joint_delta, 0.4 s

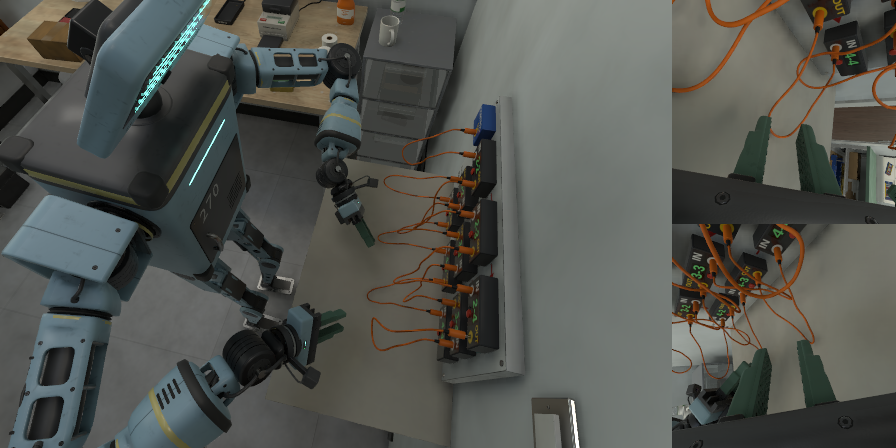R joints 79 79 -84 134 51 -29 89, 424 -223 187, 64 55 -54, 1 -70 -71, 25. L joints 87 37 -108 120 4 -43 144, 458 22 103, 64 -58 -50, 0 -66 76, 25. Torso joints 512. Base. Camera 449 -366 896, -10 46 -88, 98 22 0

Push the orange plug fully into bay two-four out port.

R618488575471720353362500 L500500500499501500500500 B500500500
